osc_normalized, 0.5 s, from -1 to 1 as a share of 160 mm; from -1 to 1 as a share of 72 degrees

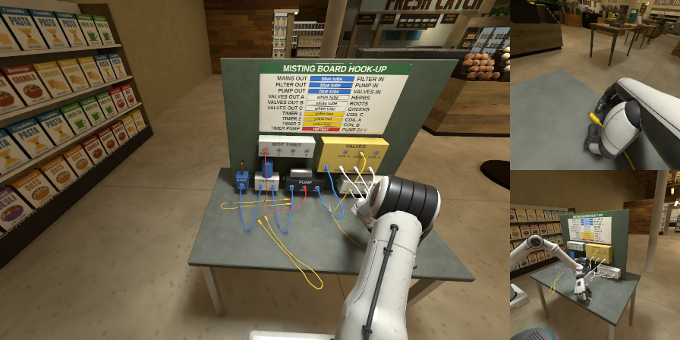R 499 -452 781, 19 -43 -88, -92 -40 0, 16, tips 24 41 155, 24 93 157, 9 62 105, -14 57 93, -30 55 85. Base. Camera 29 158 1584, 80 3 -59, 4 -100 0

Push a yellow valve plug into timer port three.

[0.002, -0.001, -0.004, 0.000, 0.000, 0.000, 0.89, 0.004, 0.040, 0.000, 0.008, -0.034, 0.000, 0.000, 0.000, 0.000, 0.000, 0.000, 0.000, 0.000, 0.000, 0.000, 0.000, 0.000, 0.000]
